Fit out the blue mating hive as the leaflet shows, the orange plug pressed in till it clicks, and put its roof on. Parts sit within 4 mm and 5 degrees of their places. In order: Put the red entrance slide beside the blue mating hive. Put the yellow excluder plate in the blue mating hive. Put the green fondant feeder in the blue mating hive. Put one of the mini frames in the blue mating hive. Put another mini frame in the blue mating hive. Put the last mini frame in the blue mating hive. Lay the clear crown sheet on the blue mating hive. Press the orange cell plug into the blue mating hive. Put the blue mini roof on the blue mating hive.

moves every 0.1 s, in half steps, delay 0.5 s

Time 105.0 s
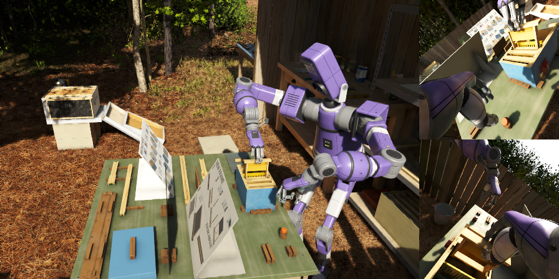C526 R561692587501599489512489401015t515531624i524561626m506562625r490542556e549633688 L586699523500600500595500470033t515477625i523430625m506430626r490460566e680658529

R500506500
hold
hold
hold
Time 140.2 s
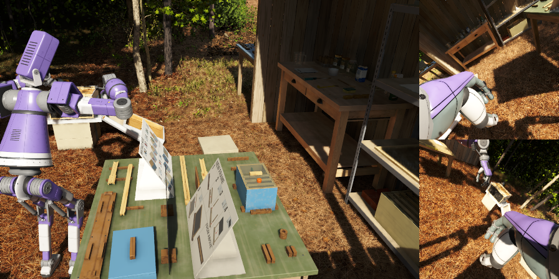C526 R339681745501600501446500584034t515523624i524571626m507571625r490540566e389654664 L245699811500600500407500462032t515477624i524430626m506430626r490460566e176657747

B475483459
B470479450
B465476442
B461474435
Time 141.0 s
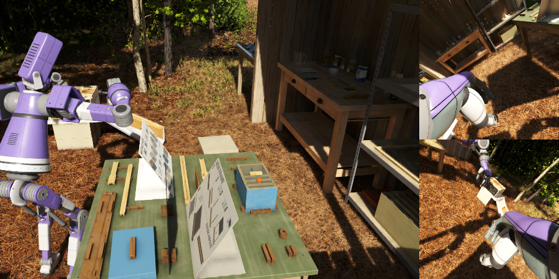C526 R360682717501600500461500592034t515523624i524571626m507571625r490540566e396654628 L277699797500600500403500478032t515477624i524430626m506430626r490460566e199657744

B447467414
B447467413
B448467414
B449468415
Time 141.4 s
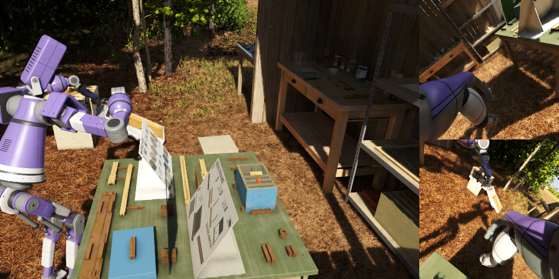C526 R380682674500600500481500598034t515523624i524571626m507571625r490540566e396654580 L316699770500600500400500499032t515477624i524430626m506430626r490460566e229657735

B450469419
B453470423
B458472430
B461474435
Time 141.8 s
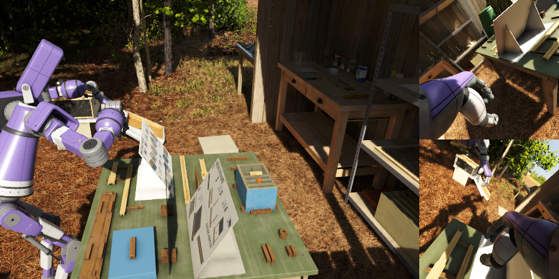C526 R391682622501600500506500600034t515523624i524571626m507571625r490540566e384654527 L353699730500600500403500523032t515477624i524430626m506430626r490460566e259657718

B466477442
B469480449
B475483459
B480486467
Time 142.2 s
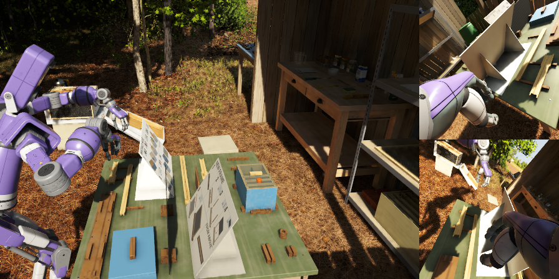C526 R390681573501600500528499596034t515523624i524571626m507571625r490540566e362654482 L376699687500600500410500544032t515477624i524430626m506430626r490460566e283657696

B487491477
B493495486
hold
hold
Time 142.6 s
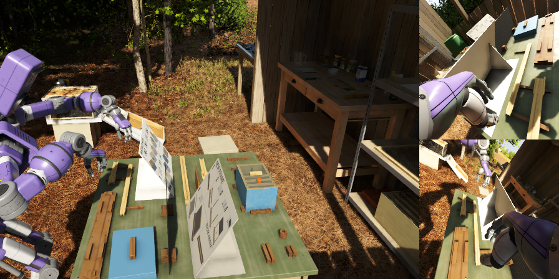C526 R383681541501600500542499591034t515523624i524571626m507571625r490540566e342654455 L386699656500600500418500557032t515477624i524430626m506430626r490460566e295657679

hold
hold
hold
hold
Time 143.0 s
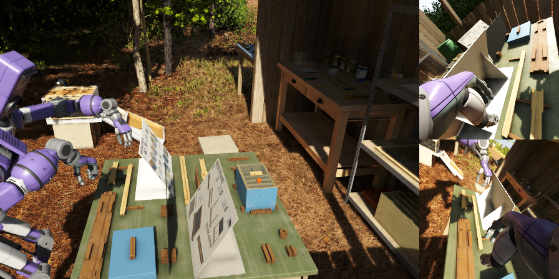C526 R380681532501600500546500589034t515523624i524571626m507571625r490540566e335654448 L389699646500600500421500561032t515477624i524430626m506430626r490460566e299657673

hold
R525516480500512500500
R549530455500526500500
R565542441500534500500
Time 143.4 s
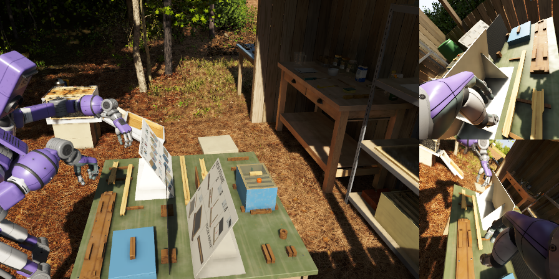C526 R380681532501600500546500589034t515523624i524571626m507571625r490540566e335654448 L389699647500600500421500561032t515477624i524430626m506430626r490460566e299657674

R570546436500536500500
R572546435500538500500
R574546435500540500500
R574546435500538498500
R576548433500538498500
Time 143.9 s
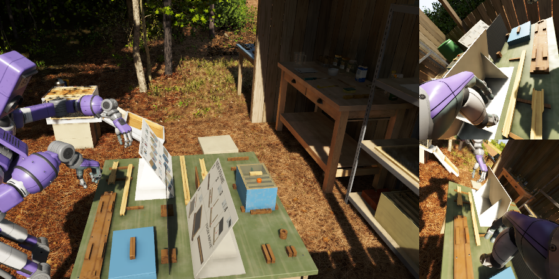C526 R386685526500600500556500583034t515523624i524571626m507571625r490540566e332657447 L389699647500600500421500561032t515477624i524430626m506430626r490460566e299657674

R574548435500538498500
R576548435500540498500
R574548435500538498500
R571550438498538500500
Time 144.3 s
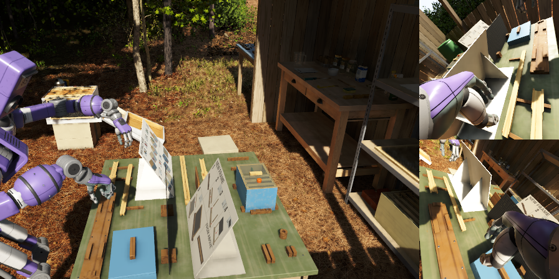C526 R401695513500600500576500565034t515523624i524571626m507571625r490540566e330659447 L389699647500600500421500561032t515477624i524430626m506430626r490460566e299657674

R565554442498534500500
R555554454500528498500
R536550470500518498500
R520542485500510498500
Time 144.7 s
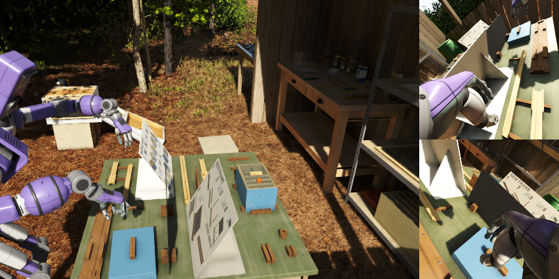C526 R417705499500600501591500542034t515523624i524571626m507571625r490540566e333657448 L389699647500600500421500561032t515477624i524430626m506430626r490460566e299657674

R507526495
hold
hold
hold
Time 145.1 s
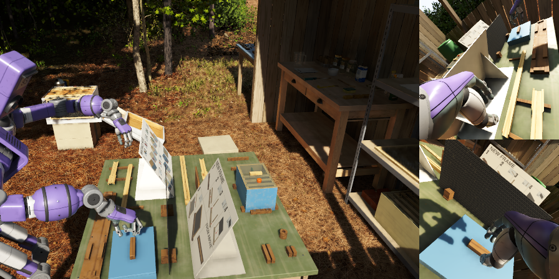C526 R429716488499600500598501521034t515523624i524571626m507571625r490540566e340653451 L389699647500600500421500561032t515477624i524430626m506430626r490460566e299657674

hold
hold
R502500502
hold
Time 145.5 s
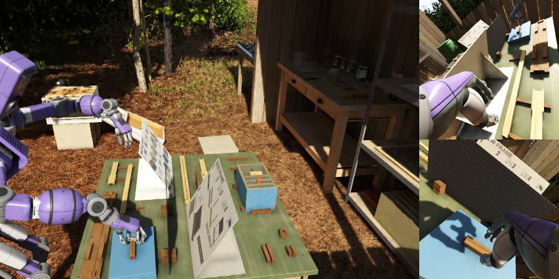C526 R430721487500600500598500519034t515523624i524571626m507571625r490540566e341652452 L389699647500600500421500561032t515477624i524430626m506430626r490460566e299657674

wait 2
R500516500
R498534502
R498540500
R500530500
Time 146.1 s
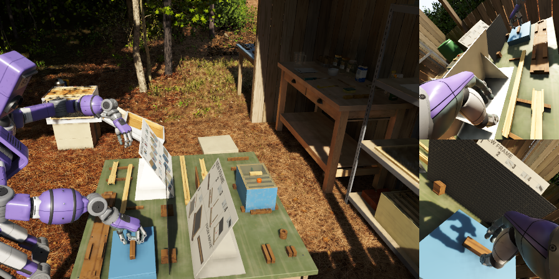C526 R431721487500600500598500519034t515523624i524571626m507571625r490540566e342652452 L389699647500600500421500561032t515477624i524430626m506430626r490460566e299657674

R500518500
hold
hold
hold
Rt500506500i500494500m500495500
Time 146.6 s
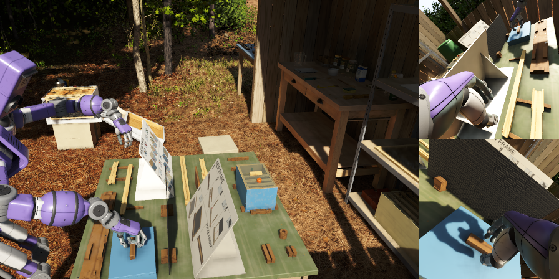C526 R431727487500600500598500519034t515523624i524571626m507571625r490540566e344651453 L389699647500600500421500561032t515477624i524430626m506430626r490460566e299657674

Rt500512500i500488500m500489500
Ri500489500m500488500
Rt501511497i499494498m500495498r500500499
Rt503523491i498489495m499491495r500500497
Rt504534484i497484493m499486492
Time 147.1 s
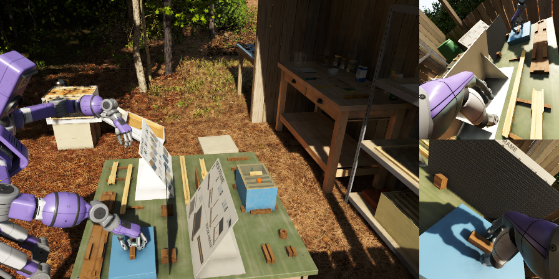C526 R431728487500600500598500519032t515524624i524570626m507571625r490540566e344651453 L389699647500600500421500561032t515477624i524430626m506430626r490460566e299657674

R500486500t505536482i497481493m499484492r500500497
R500466500t505538480i497480492m499482491r500500497
R500438502t505538479i496478491m498480490
R496414503500502500500t505537481m498481491r500500497
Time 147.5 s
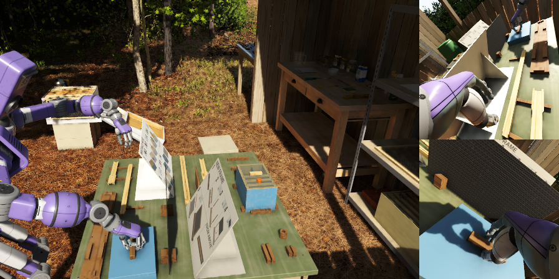C526 R431728487500600500598500519015t515533624i524563625m507563625r490540565e344651453 L389699647500600500421500561032t515477624i524430626m506430626r490460566e299657674

R488400510500506500500t505535482i497480492m499482491
R473400519500512500500t505533484m501483492r500501497e475510484
R464402528500516500500t504532485i499481493m500485493e482506491
R461404535500520500500t503531486i497483494r500501498e491498493
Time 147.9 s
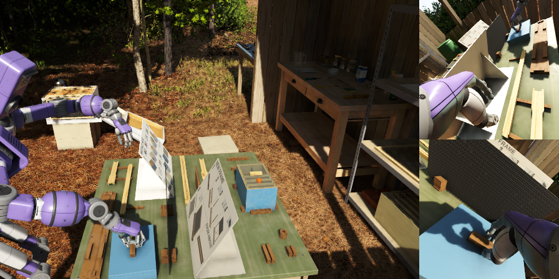C526 R430722487500600500598500519014t515534623i524562625m506563624r490540561e342652452 L389699647500600500421500561032t515477624i524430626m506430626r490460566e299657674

R466406540500520500500t504529487i496485494m499486493r500501498
R473402543500522500500t503527488i496485495m499487494r500501499
R485400545500522500500t503526489i497486495r500501499
R494400548500522502500t503525490m499488495
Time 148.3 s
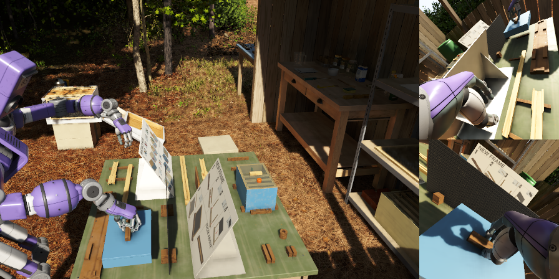C526 R426702491500600500599500511014t515534624i525562625m507563625r490541558e337654449 L389699647500600500421500561032t515477624i524430626m506430626r490460566e299657674

R504402550498522502500
R514402550498522500500
R522408547500520500500t503525490i498486495
R523418543500518500500
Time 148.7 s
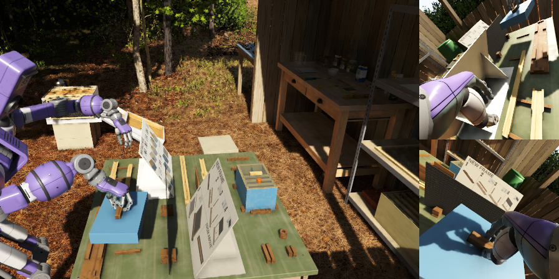C526 R420683499501600501600499496014t515533624i524562625m507563625r490542556e340651450 L389699647500600500421500561032t515477624i524430626m506430626r490460566e299657674

R522432535500516500500
R519448527500512500500
R513468516500508500500e518480525
R505486507
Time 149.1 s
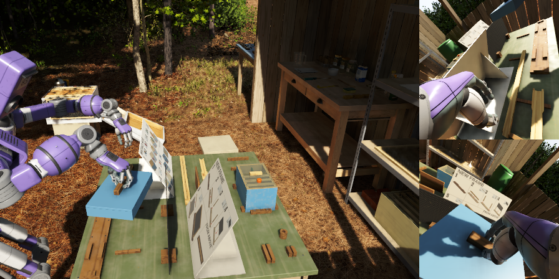C526 R423664508500600500598500481014t515533624i524562625m507563625r490543556e350637459 L389699647500600500421500561032t515477624i524430626m506430626r490460566e299657674

hold
hold
hold
hold
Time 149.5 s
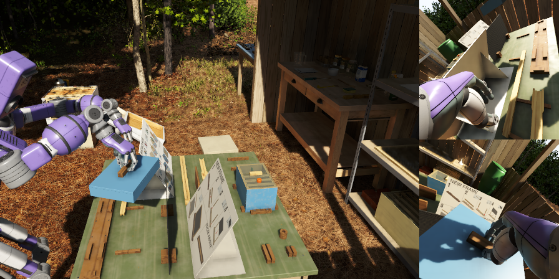C526 R427653514500600500596500472014t515533624i524562625m507563625r490543556e355628466 L389699647500600500421500561032t515477624i524430626m506430626r490460566e299657674

hold
hold
hold
B501501501
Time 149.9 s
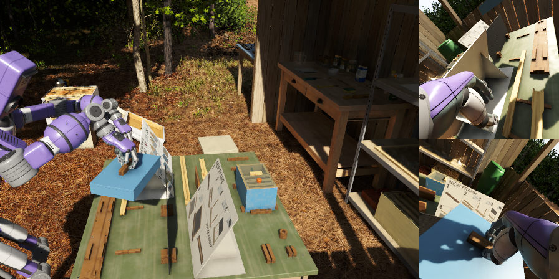C526 R427653514500600500596500472014t515533624i524562625m507563625r490543556e356628467 L389699647500600500421500561032t515477624i524430626m506430626r490460566e299657674

B503504504
R500498500 B506507509
B510511514
B514515519
B517520524
B520524528
Rt504525490i497487495 B522526531
